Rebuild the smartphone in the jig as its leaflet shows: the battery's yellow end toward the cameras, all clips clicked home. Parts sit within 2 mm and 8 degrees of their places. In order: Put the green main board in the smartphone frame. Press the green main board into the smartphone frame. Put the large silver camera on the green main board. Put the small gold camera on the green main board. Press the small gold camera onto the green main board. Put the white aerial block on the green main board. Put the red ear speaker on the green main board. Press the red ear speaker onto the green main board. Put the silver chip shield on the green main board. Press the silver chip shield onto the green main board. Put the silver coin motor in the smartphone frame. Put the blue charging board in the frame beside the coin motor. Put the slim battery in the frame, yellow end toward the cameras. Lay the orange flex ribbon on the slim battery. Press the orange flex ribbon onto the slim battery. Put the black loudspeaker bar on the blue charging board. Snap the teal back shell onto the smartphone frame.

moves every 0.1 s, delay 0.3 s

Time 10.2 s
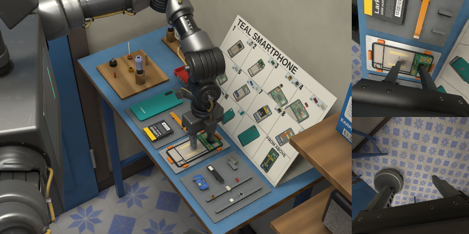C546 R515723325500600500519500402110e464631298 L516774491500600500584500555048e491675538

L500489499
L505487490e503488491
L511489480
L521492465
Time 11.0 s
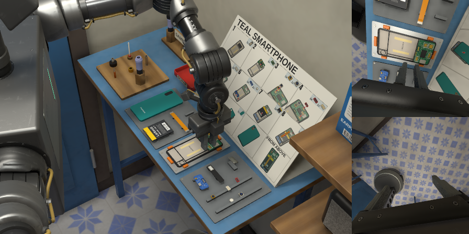C546 R515723326500600500519500402110e464632299 L521769481500600500584500554018e493671531

L530509449
L525511458500501499500
L518512470
L510508485
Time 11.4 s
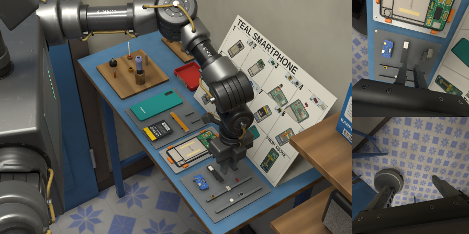C546 R515723325500600500519500402110e464632299 L534770460499600500585501553018e498674506

hold
hold
hold
hold
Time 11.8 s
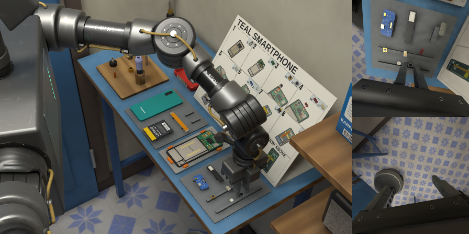C546 R515723325500600500519500402110e464632298 L540774449499600500585500553018e497680487

L500506500
L500511500
L499512501
L500508501
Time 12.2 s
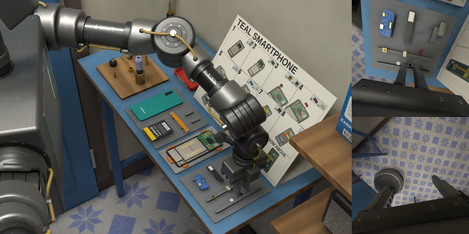C546 R515723325500600500519500402110e464632298 L540774450500600500585500553018e497680487

L500504500
L500502500
hold
hold
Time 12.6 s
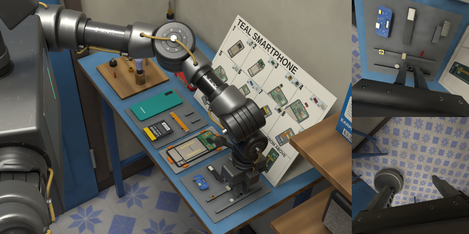C546 R515723325500600500519500402110e464632298 L540778450500600500585500553018e497683486

L500500500
hold
hold
L500500500500500500482
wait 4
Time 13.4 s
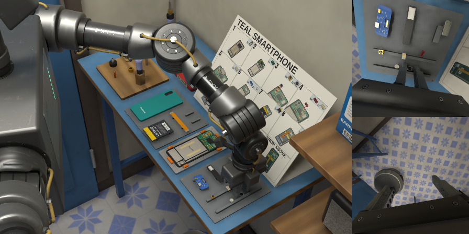C546 R515723325500600500519500402110e464632298 L540778450500600500585500553018e497683486

hold
L499494500
L499484500
L498480506
L495483515
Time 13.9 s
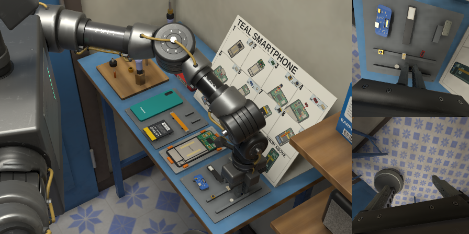C546 R515723325500600500519500402110e464632298 L540778450500600500585500553011e497683486

L490489529
L485491542e502485552
L481494552e499485560
L480496556500499500500
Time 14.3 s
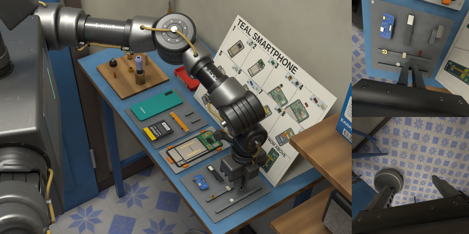C546 R515723325500600500519500402110e464632298 L539772452500600500585500553011e498678491

L479500557500499501500
L480501556
L480504556
L480508555e483499551
